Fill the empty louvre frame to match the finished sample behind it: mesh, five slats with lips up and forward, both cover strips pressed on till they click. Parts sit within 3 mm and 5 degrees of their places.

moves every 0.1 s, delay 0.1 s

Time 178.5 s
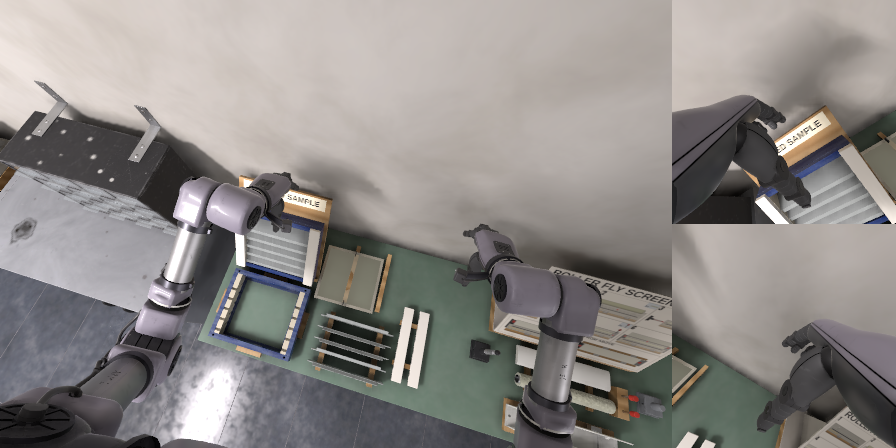C569 R579667289500600500528500596096t515488623i526605624m505606625r484606622l460602603e581648190 L471667321500600500472500404096t515512623i526395624m505394625r484394622l460398603e417649239 E516569

hold
B497502504
B489506513
B477511525
B466516538
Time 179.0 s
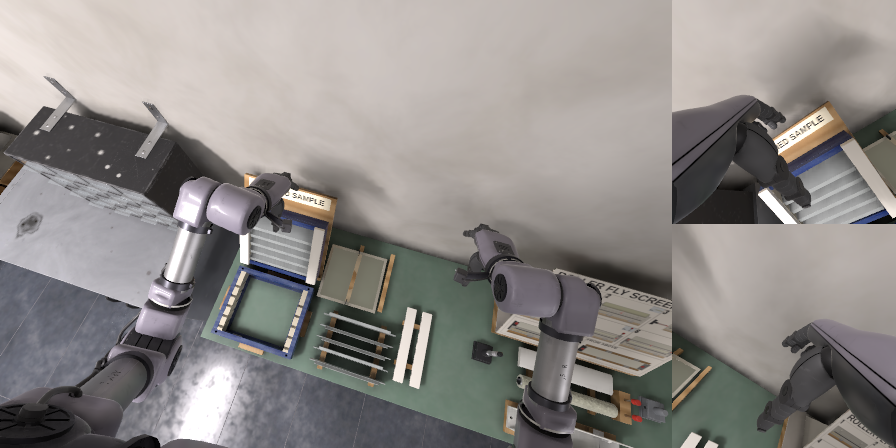C569 R577667289500600500527500596096t515488623i526605624m505606625r484606622l460602603e581649190 L469667320500600500473500404096t515512623i526395624m505394625r484394622l460398603e417650239 E516569

B456520549
B449523556
B444525562
B442526565
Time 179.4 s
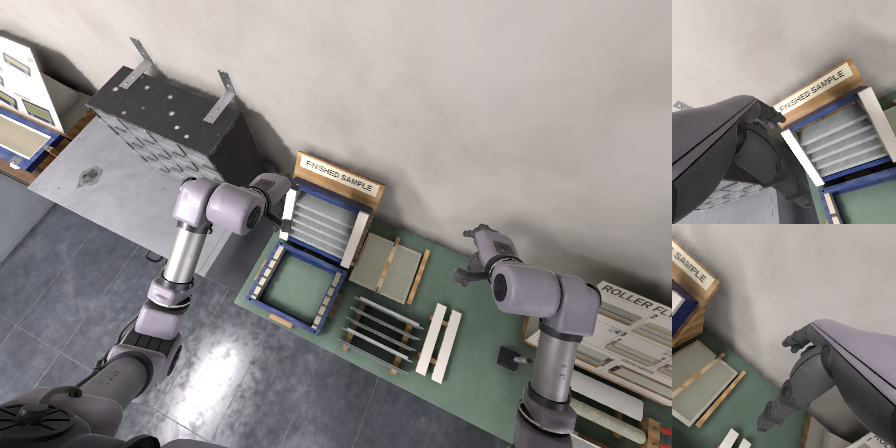C569 R571667294500600500525500597096t515488623i526605624m505606625r484606622l460602603e578648196 L462667323500600500475500403096t515512623i526395624m505394625r484394622l460398603e414649244 E516569

B442525565
B446524560
B450522556
B457519548
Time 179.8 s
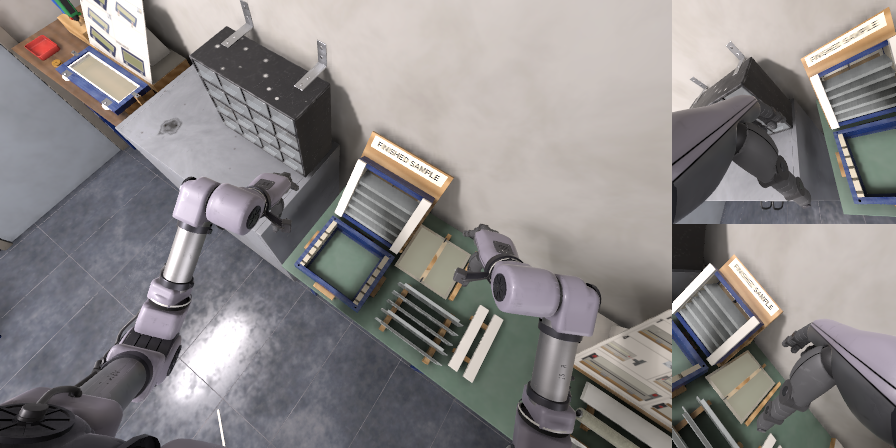C568 R575665290500600500525500597096t515488623i526605624m505606625r484606622l460602603e583646192 L466665319500600500475500403096t515512623i526395624m505394625r484394622l460398603e418647239 E516569

B467515537
B477511526
B488506514
hold
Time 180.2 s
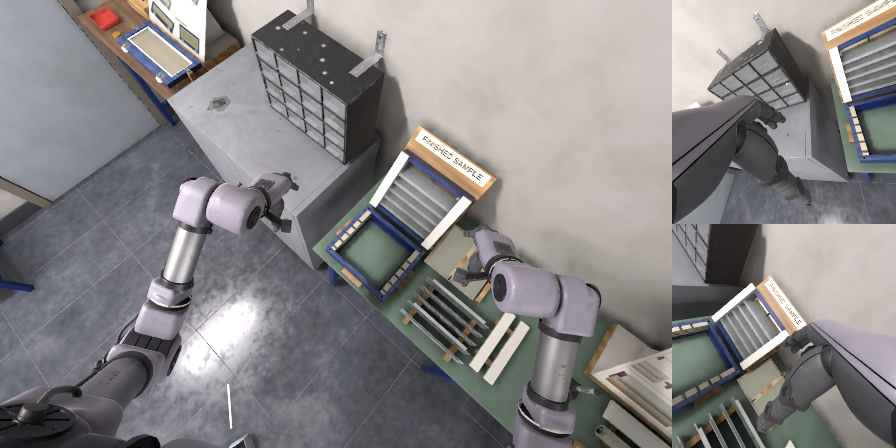C569 R575667294500600500527500596096t515488623i526605624m505606625r484606622l460602603e579648196 L467667326500600500473500404096t515512623i526395624m505394625r484394622l460398603e414649244 E516569

hold
hold
hold
hold
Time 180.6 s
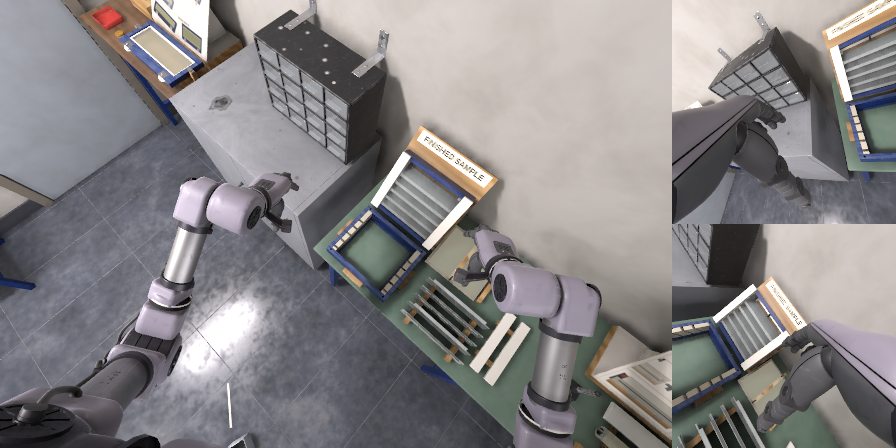C569 R576666295500600500528500596096t515488623i526605624m505606625r484606622l460602603e579647197 L468666327500600500472500404096t515512623i526395624m505394625r484394622l460398603e414648245 E516569

hold
E491499
E469495
E438489
E406484
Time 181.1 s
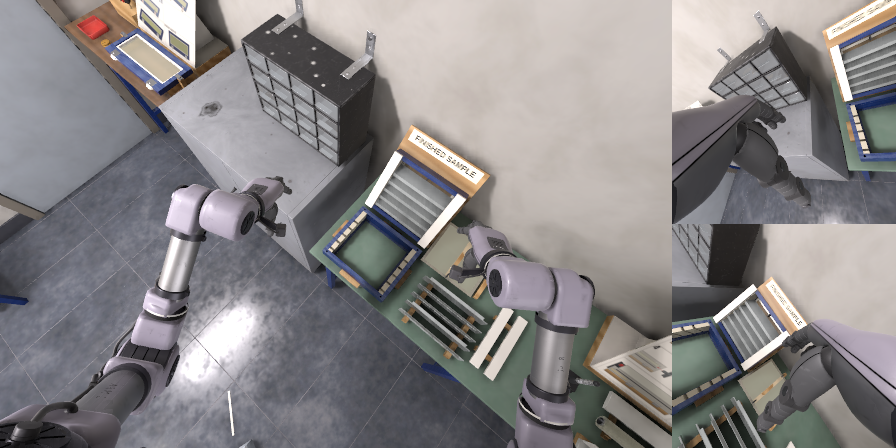C568 R574666298500600500524500597096t515488623i526605624m505606625r484606622l460602603e581647200 L464666326500600500476500403096t515512623i526395624m505394625r484394622l460398603e414648241 E512568

E380480
E363477
E357476
E365477
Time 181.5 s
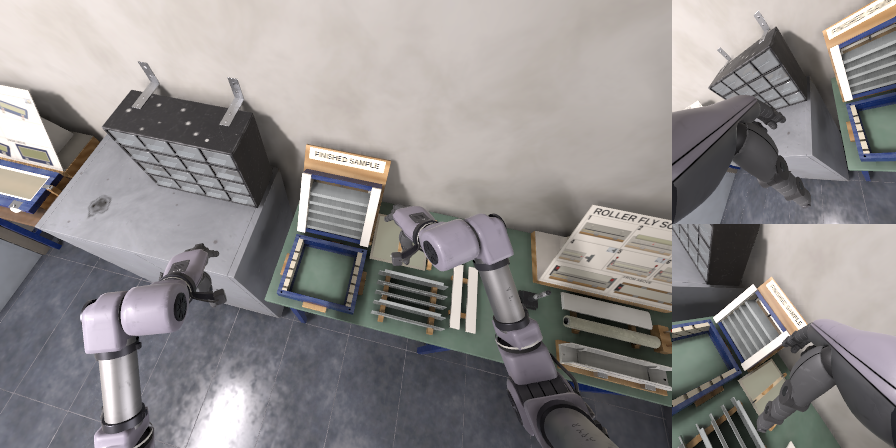C564 R534664323500600500478500597096t515488623i526605624m505606625r484606622l460602603e584645238 L424664299500600500522500403096t515512623i526395624m505394625r484394622l460398603e417646201 E482563

E385481
E416486
E451492
hold
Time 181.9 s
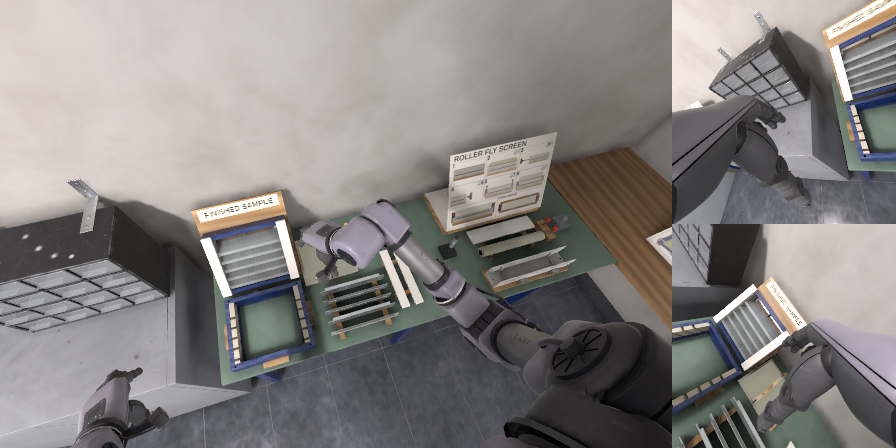C559 R490669326500600500431500572096t515488623i526605624m505606625r484606622l460602603e577650279 L408669249500600500569500428096t515512623i526395624m505394625r484394622l460398603e452651161 E455558

hold
hold
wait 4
Rr500498500
Rr502475500l502490504
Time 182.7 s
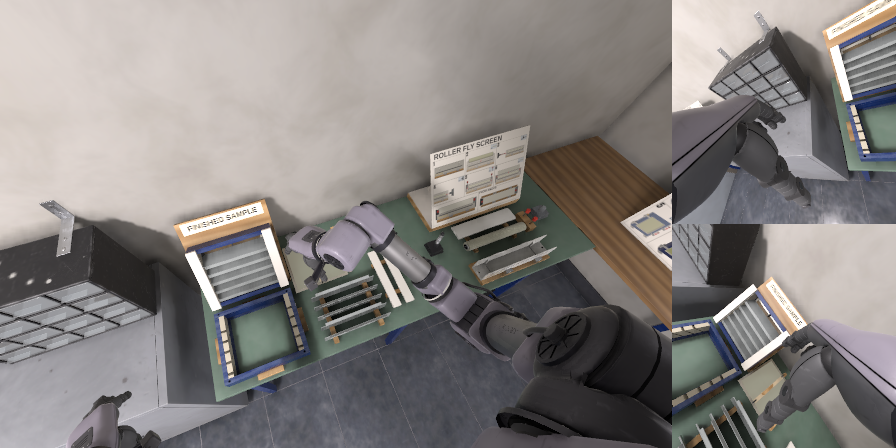C558 R480667325500600500426500567096t515488623i526605624m505606625r484606622l460602603e570648284 L404667242500600500574500433096t515512623i526395624m505394625r484394622l460398603e454649157 E452558

Rr505445484l508461504
Rr504441458l512439482
Rr502462446l510449455
Rr500489464l504476457
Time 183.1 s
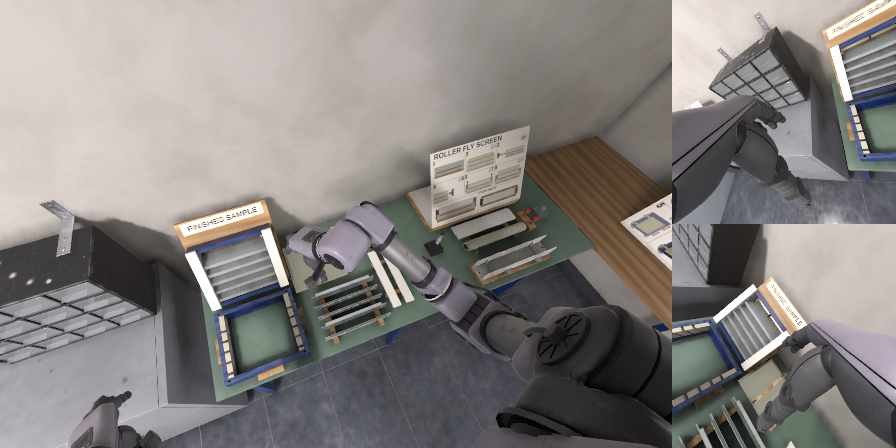C558 R480667325500600500426500567096t515488623i526605624m505606625r489545594l471549598e570648284 L404667242500600500574500433096t515512623i526395624m505394625r484394622l460398603e454649157 E452558

Rr500498484
Rr500499495l500499494
R498499499499500502500t500502501i500498501m500498500r500499497l500500496
R490493493496499507500t500505501i499495501m500494500
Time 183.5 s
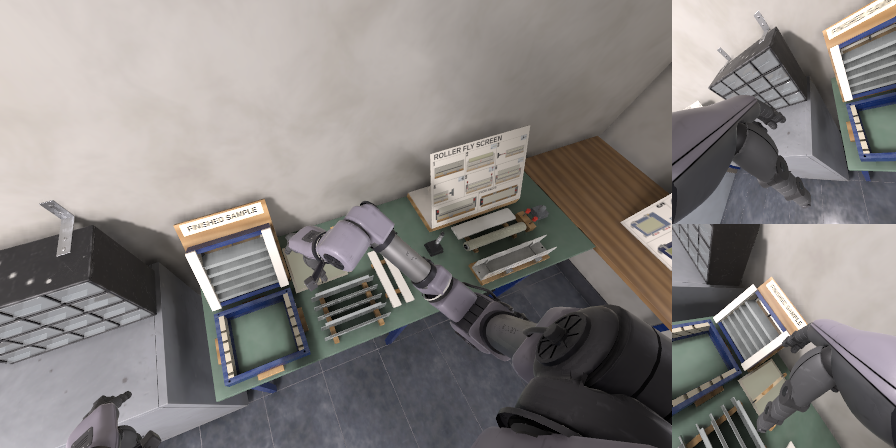C558 R480667325500600500426500567096t515488623i526605624m505606625r489540567l473537563e570648284 L404667242500600500574500433096t515512623i526395624m505394625r484394622l460398603e454649157 E452558

R483488487492499513500t500508501i499492501m500491500
R480484484490499516500t500510501i499490500m500490500l500500499
R482483484489499517500t500511500i499490500m500490500
R483481484489500517500t500511500i499490500m500489500
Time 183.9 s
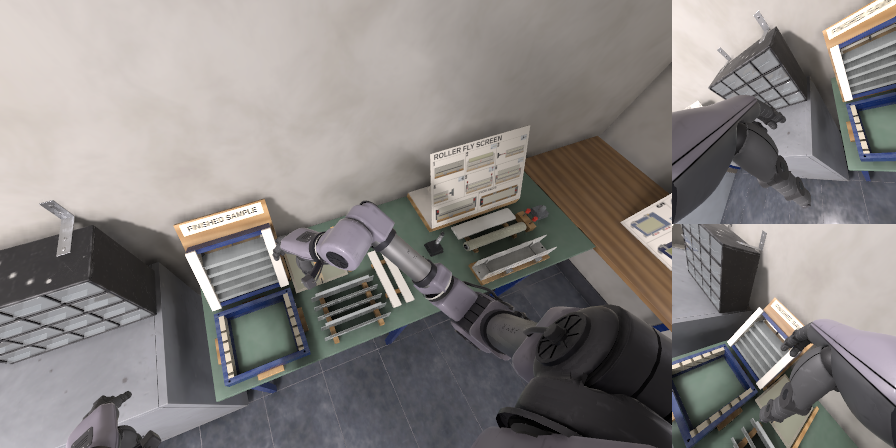C558 R472662319481597488426493566082t515498624i525594626m505596625r489540566l473538560e571648284 L404667242500600500574500433096t515512623i526395624m505394625r484394622l460398603e454649157 E452558

R484479485488500516500t500511500i499490500m500489500
R485477486487500516500t500511500i499489500m500489500
R486475487486501517500t500511500i499489500m500489500
R488473488485501517500t500511500i499489500m500489500
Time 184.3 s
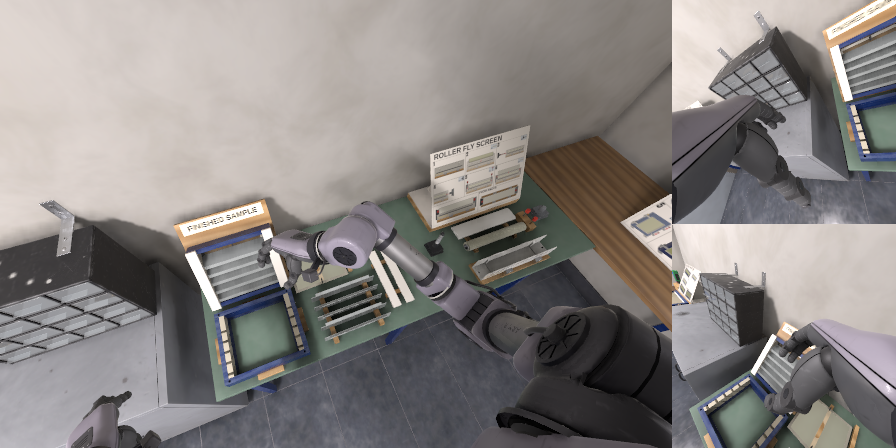C558 R464651311458586471428488568055t515511624i524581626m505582625r489540566l473537560e572648284 L404667242500600500574500433096t515512623i526395624m505394625r484394622l460398603e454649157 E452558

R490471489484501517500t500510500i499489500m500489500
R491468491484502517500t500509500i499489500m500489500
R493466492482502518500t500510500i499489500m500489500
R496465495481502518500t500510500i499494500m500495500
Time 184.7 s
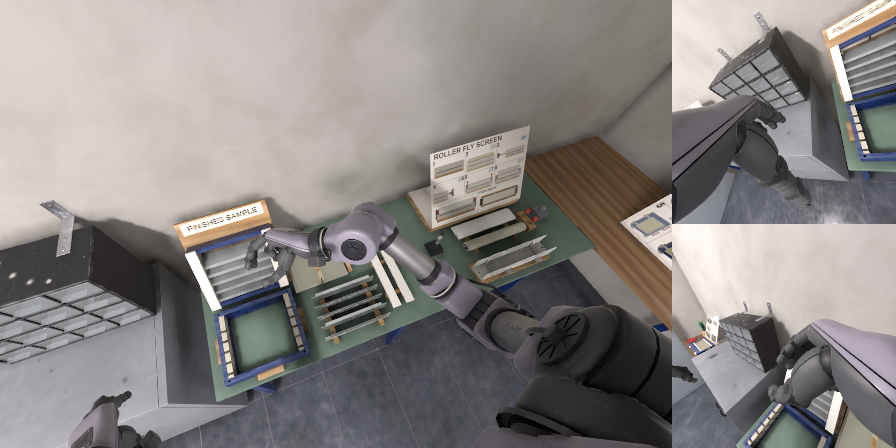C558 R459637306437563454433487573030t515523625i522568626m505568625r489540566l473537560e573647285 L404667242500600500574500433096t515512623i526395624m505394625r484394622l460398603e454649157 E452558

R498464498480502518500t500504500i500495500m500495500
R500462502478502518500t500504500
R502461505476503518500t500503499i500496499m500497499
R505461509475503518500t501512496i499494497m500494497r500500498l500500498
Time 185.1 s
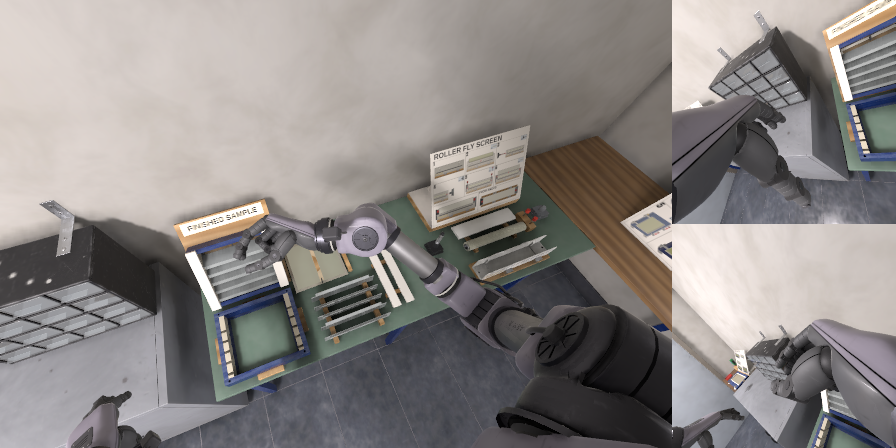C558 R458619306423527442438494578016t515530625i522561626m505562625r489540566l473537560e575647286 L404667242500600500574500433096t515512623i526395624m505394625r484394622l460398603e454649157 E452558

R507461513474503518500t500501500i500501500m500499500r500501500l500501500
R510463518473504517500m500501501l500500501
R512465522472504517500r500500501l500500501
R515468527471504518500i500501500
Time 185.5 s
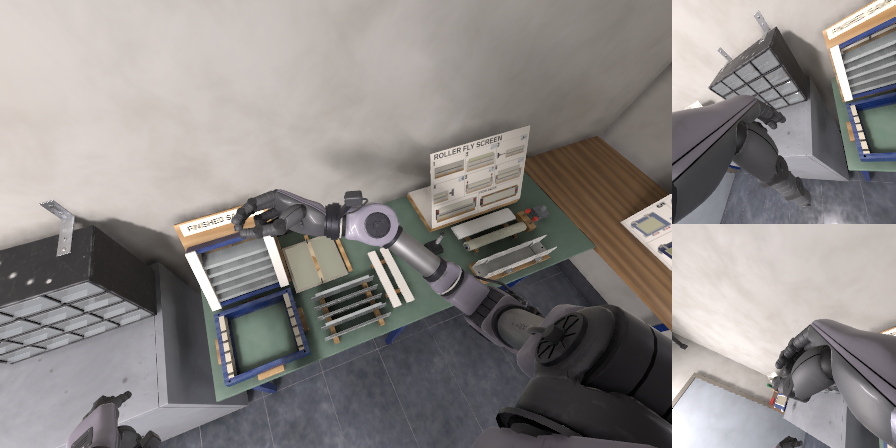C558 R462600312419483444442510581012t515533624i522561625m505561625r489541566l473538560e577646286 L404667242500600500574500433096t515512623i526395624m505394625r484394622l460398603e454649157 E452558

R517472532470504518500
R519476537467504517500
R520481540467504517500
R522487543466504517500
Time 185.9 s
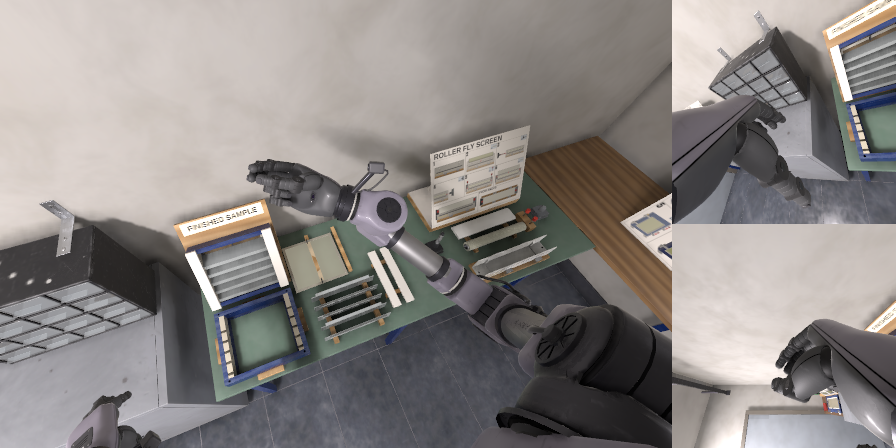C558 R470587328426441466441532574014t515532624i522561625m505561625r489540566l473538560e579645286 L404667242500600500574500433096t515512623i526395624m505394625r484394622l460398603e454649157 E452558

R522494546465504516500
R523501548464505516500
R523508548464505515500
R523517548463505515500
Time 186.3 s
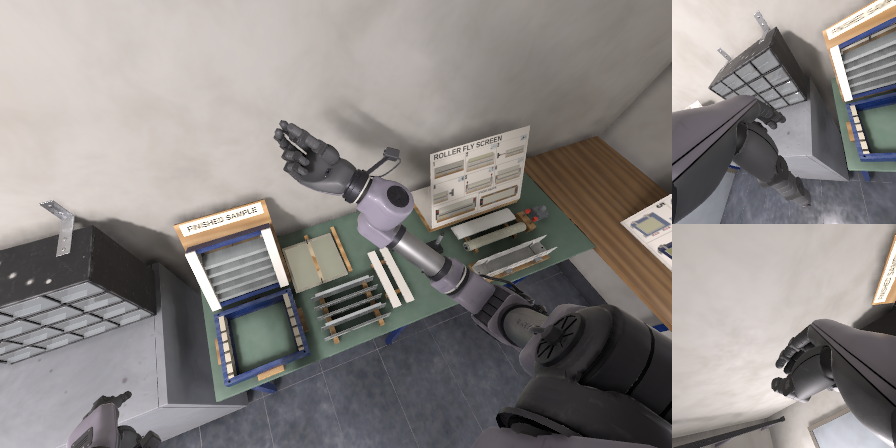C558 R481584350443418509435552555014t515532624i522561625m505561625r489540566l473538560e580645286 L404667242500600500574500433096t515512623i526395624m505394625r484394622l460398603e454649157 E452558

R521523545464505514500
R521531543463505514500
R520537540463505513500
R518542533463505511500
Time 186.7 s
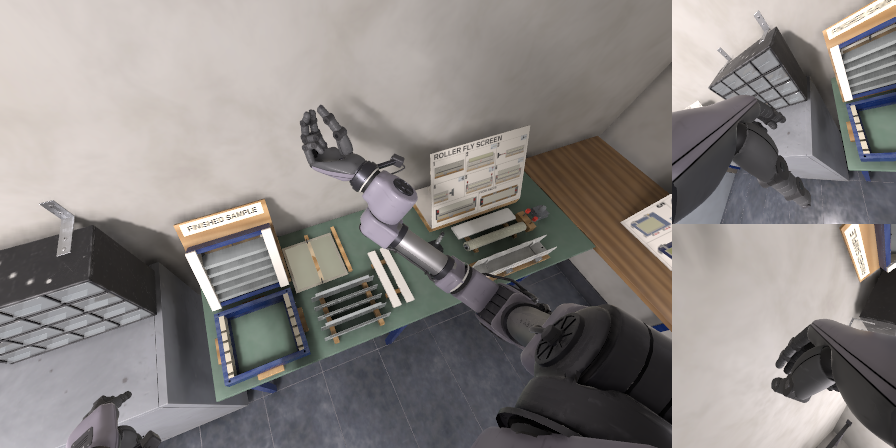C558 R491595371461426555426560529014t515532624i522561625m505561625r489540566l473538560e582644287 L404667242500600500574500433096t515512623i526395624m505394625r484394622l460398603e454649157 E452558

R517548529463505511500
R514550522464505510500
R513552518464506509500
R510552510465505508500
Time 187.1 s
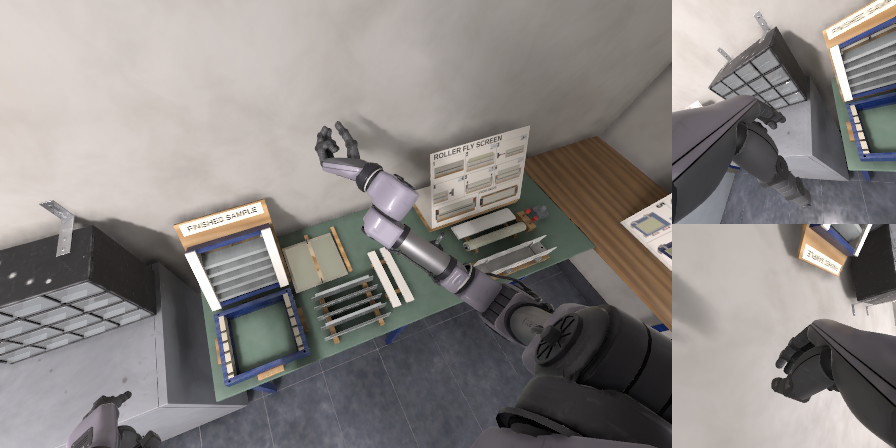C558 R498618384476462589417555502014t515532624i522561625m505561625r489540566l473538560e584644287 L404667242500600500574500433096t515512623i526395624m505394625r484394622l460398603e454649157 E452558

R509553504465505507500
R507553498466505506500
R506550493468504505500
R505548487468504504500
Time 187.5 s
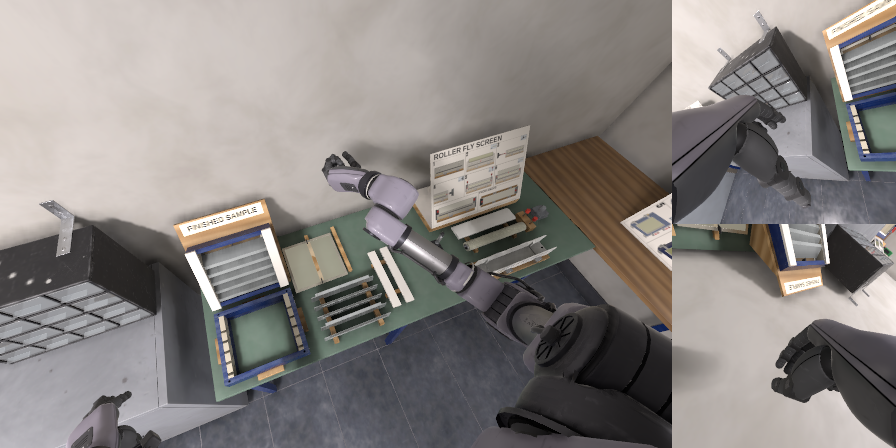C558 R502643385485509598411542483014t515532624i522561625m505561625r489540566l473538560e585643287 L404667242500600500574500433096t515512623i526395624m505394625r484394622l460398603e454649157 E452558

R505545483469504503500
R503542479469504503500
R503539476470503502500
R503536473471503501500
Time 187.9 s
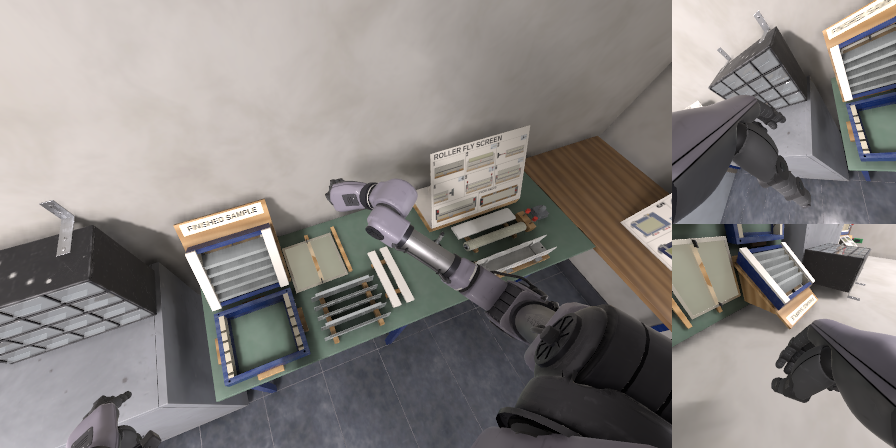C558 R504664377489552584408526472014t515532624i522561625m505561625r489540566l473538560e586642288 L404667242500600500574500433096t515512623i526395624m505394625r484394622l460398603e454649157 E452558

R503531471473502500500
R503527469474502500500
R503522472477502500500
R501512483486501500500
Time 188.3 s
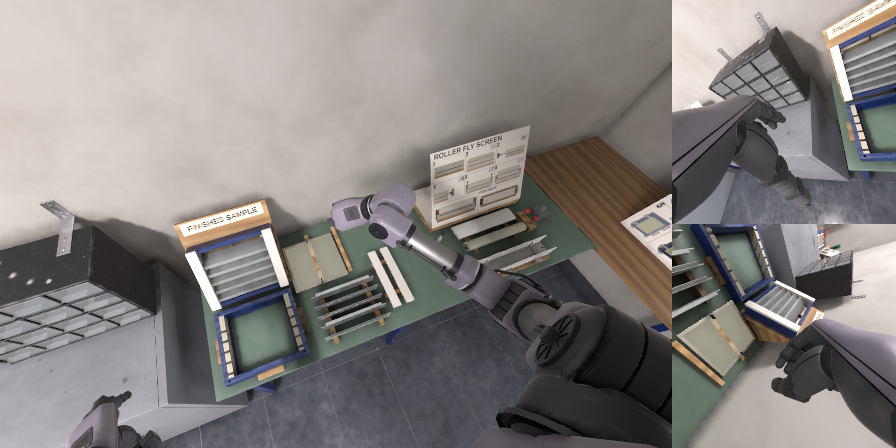C558 R505679362492581558406513468014t515532624i522561625m505561625r489540566l473538560e588642288 L404667242500600500574500433096t515512623i526395624m505394625r484394622l460398603e454649157 E452558

R500504495
hold
hold
hold
hold
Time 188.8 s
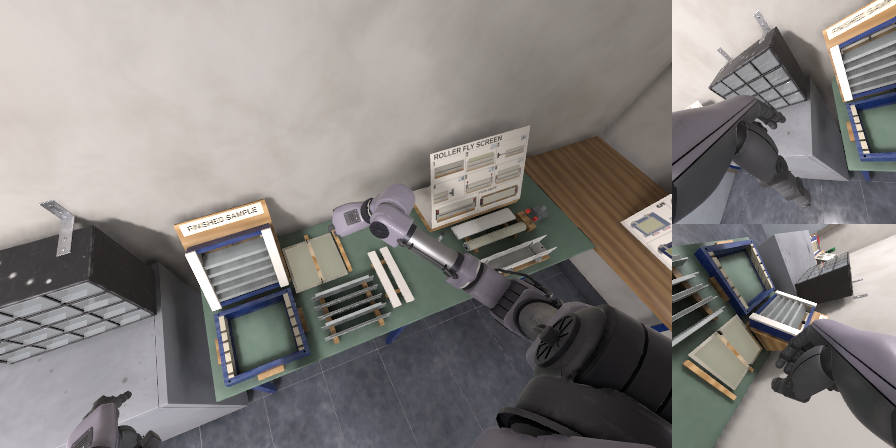C558 R505681359492586551406511467014t515532624i522561625m505561625r489540566l473538560e588641288 L404667242500600500574500433096t515512623i526395624m505394625r484394622l460398603e454649157 E452558

R500499501
hold
R500500501
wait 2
R500501498498500500500
R501507486490500499500
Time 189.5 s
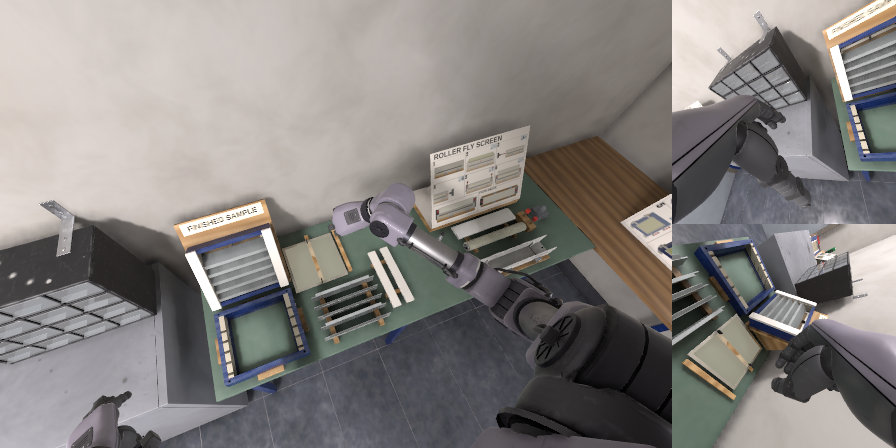C558 R505681360492586551406511467014t515532624i522561625m505561625r489540566l473538560e588641289 L404667242500600500574500433096t515512623i526395624m505394625r484394622l460398603e454649157 E452558

R503513473482501499500
R504514467479501498500
R504511467478500498500
R503508468479500498500
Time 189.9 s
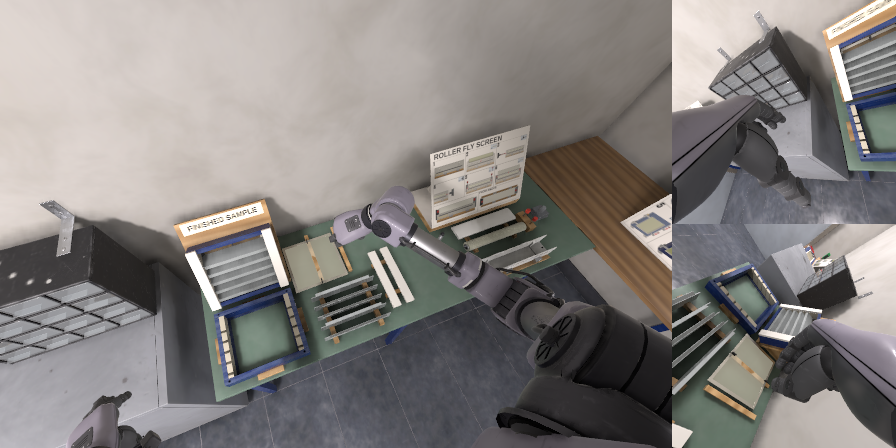C558 R507686349494595531406505466014t515532624i522561625m505561625r489540566l473538560e589641289 L404667242500600500574500433096t515512623i526395624m505394625r484394622l460398603e454649157 E452558

R504506468479499497500
R504504467479499497500
R505501468480499497500
R506499469481498497500
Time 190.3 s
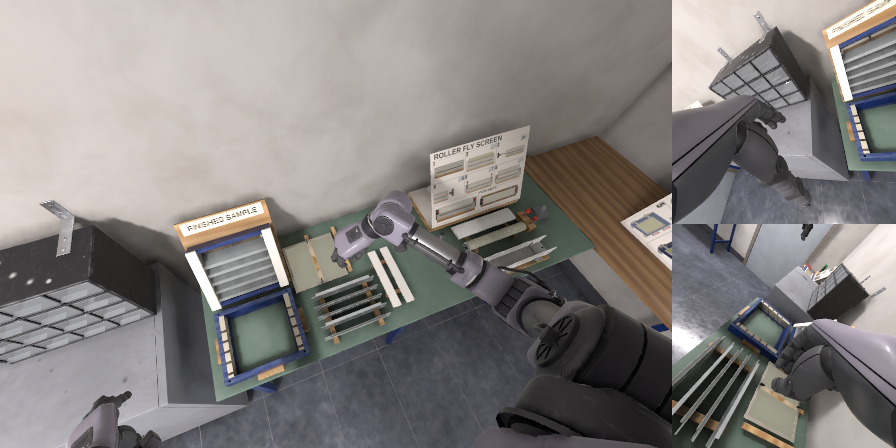C558 R508689334498600501406498465014t515532624i522561625m505561625r489540566l473538560e590640289 L404667242500600500574500433096t515512623i526395624m505394625r484394622l460398603e454649157 E452558

R506498472483498497500
R504499483488499498500
hold
R500500500
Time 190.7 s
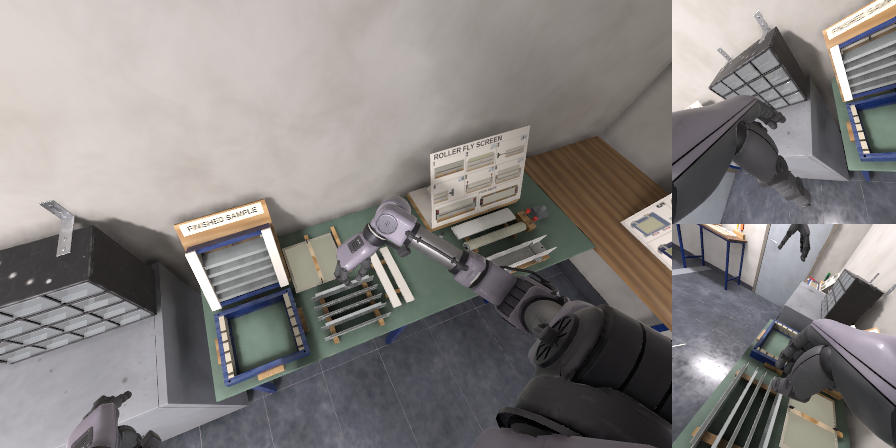C558 R511688321502597477407493464014t515532624i522561625m505561625r489540566l473538560e591640289 L404667242500600500574500433096t515512623i526395624m505394625r484394622l460398603e454649157 E452558

hold
hold
hold
R500501500 L500502500
R500506500e500507500 L500507500e500507500
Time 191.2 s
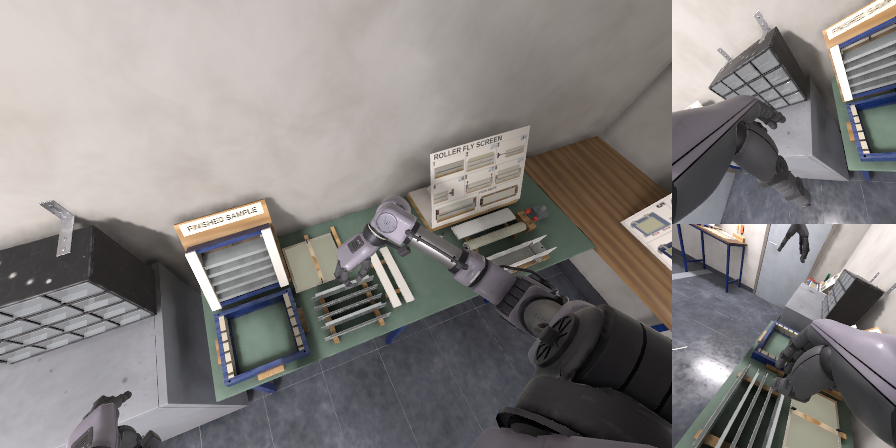C558 R511688321502597476407493464014t515532624i522561625m505561625r489540566l473538560e591639290 L404667242500600500574500433096t515512623i526395624m505394625r484394622l460398603e454649157 E452558

R500514500e500514500 L500514500e499515500
R500520500e500520500 L500520500e500520500
R500525500e498523498 L500524500e502522499
R500526500e497523498 L500526500e503522499
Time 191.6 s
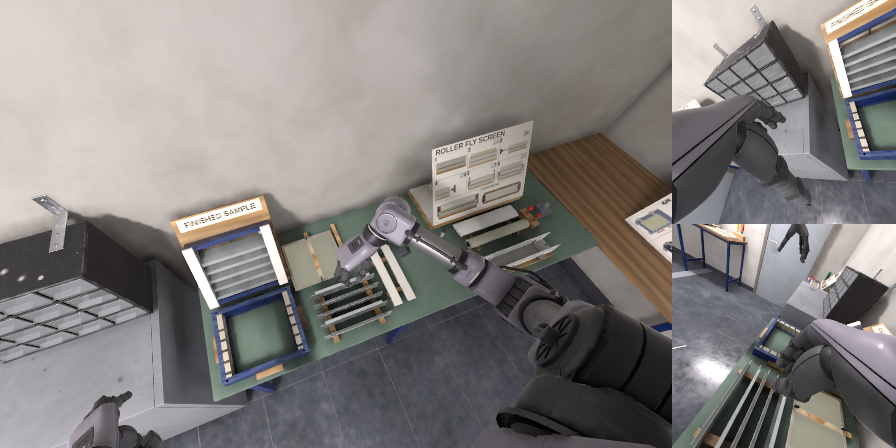C558 R511690322502597476407493464014t515532624i522561625m505561625r489540566l473538560e591639290 L405669242500600500574500433096t515512623i526395624m505394625r484394622l460398603e455649157 E452558

R500522500e499521499 L500522500e501520500
R500520500e500520500 L500520500e500520500
R500519500e500520500 L500519500e500520500
R500519500e500520500 L500519500e500520500
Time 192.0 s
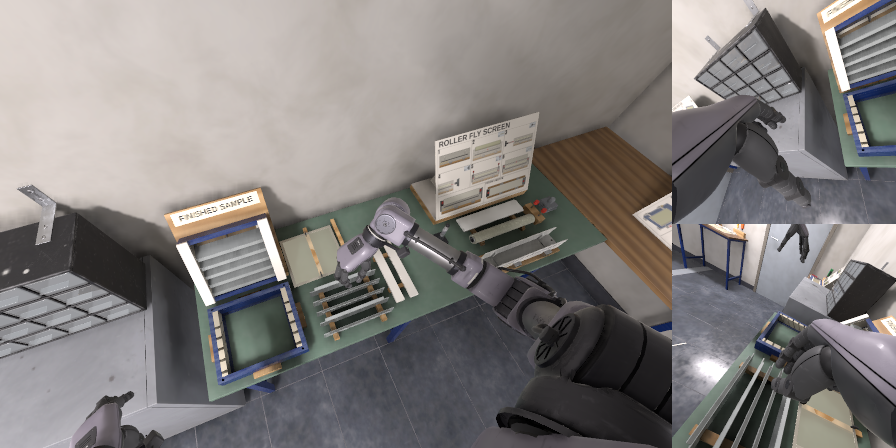C559 R517692322502597476407493464014t515532624i522561625m505561625r489540566l473538560e596641290 L410671242500600500574500433096t515512623i526395624m505394625r484394622l460398603e462650157 E452558

R500520500e500520500 L500520500e500520500
R500520500e500521500 L500520500e500521500
R500519500e500520501 L500519500e499520500
R500519500e500520501 L500519500e499520500
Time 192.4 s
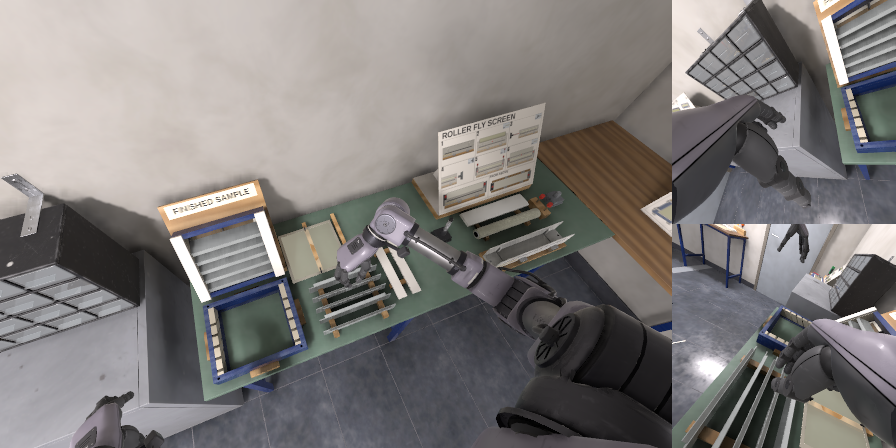C558 R512691324502597476407493464014t515532624i522561625m505561625r489540566l473538560e591640292 L405670244500600500574500433096t515512623i526395624m505394625r484394622l460398603e457649159 E452558

R500517500e502519502 L500517500e498520500
R500510500e503514503 L500510500e497515501
hold
hold
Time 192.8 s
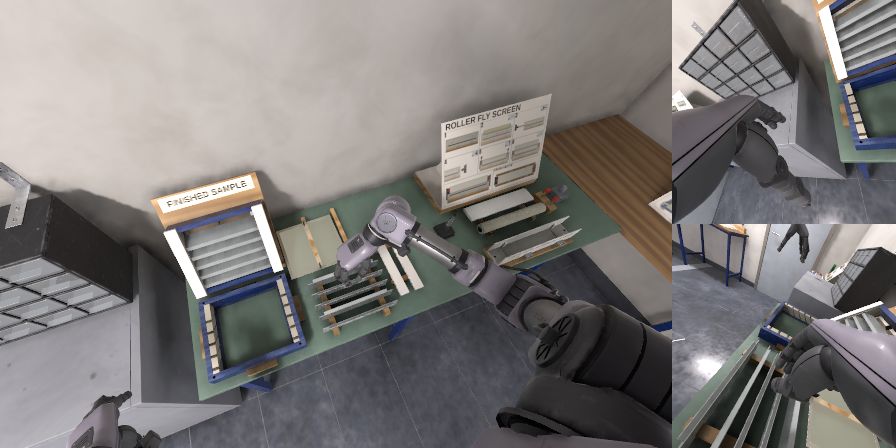C558 R512687323502597477407493464014t515532624i522561625m505561625r489540566l473538560e592639291 L405667243500600500574500433096t515512623i526395624m505394625r484394622l460398603e456649158 E452558

hold
hold
hold
R496503504
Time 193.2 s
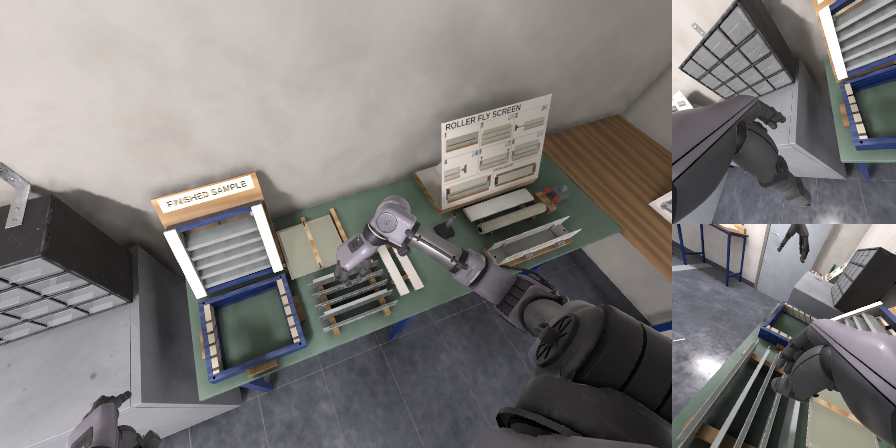C558 R512687323502597476407493464014t515532624i522561625m505561625r489540566l473538560e592639291 L405666243500600500574500433096t515512623i526395624m505394625r484394622l460398603e456649158 E452558

R490506510
R481509518
R474513524
R467516530
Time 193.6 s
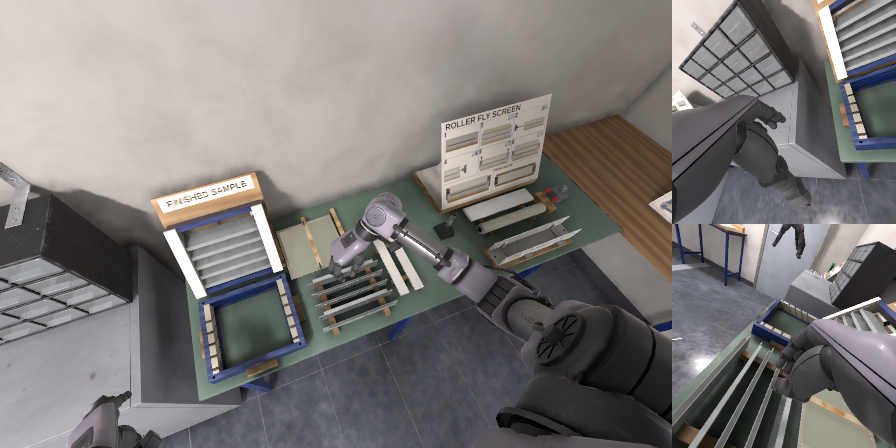C558 R506690328502597476407493464014t515532624i522561625m505561625r489540566l473538560e584641292 L405666243500600500574500433096t515512623i526395624m505394625r484394622l460398603e456649158 E452558

R463518533
R466516530
R473513525
R482510518
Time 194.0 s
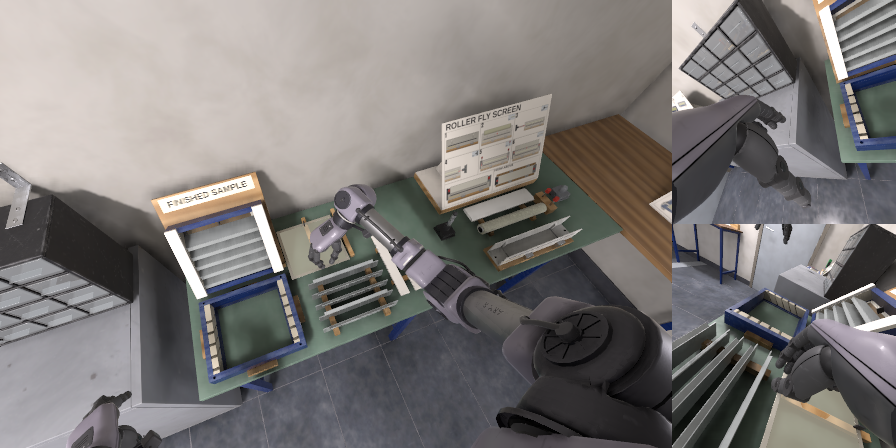C558 R491698341501597475407492464014t515532624i522561625m505561625r489540566l473538560e559642298 L405666243500600500574500433096t515512623i526395624m505394625r484394622l460398603e456649158 E452558

R489506510
R495503504
R498501501501500500500
hold
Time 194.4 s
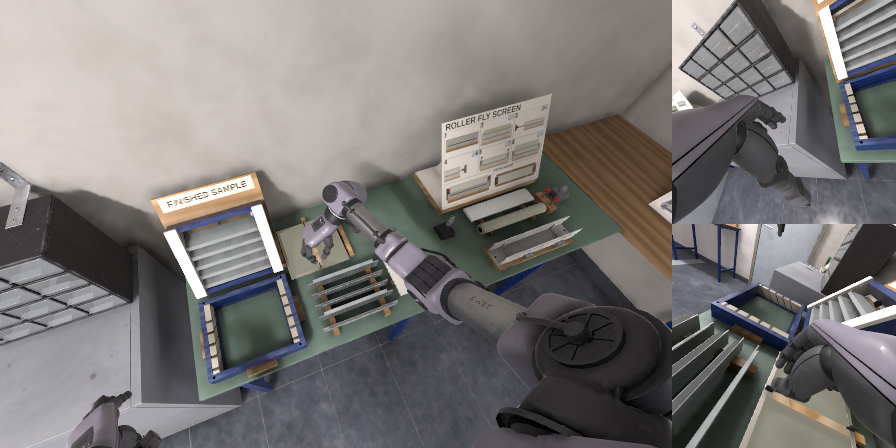C558 R487700345502597476407493464014t515532624i522561625m505561625r489540566l473538560e549639301 L405666243500600500574500433096t515512623i526395624m505394625r484394622l460398603e456649158 E452558

hold
hold
R501502500
R501505500
R500509499
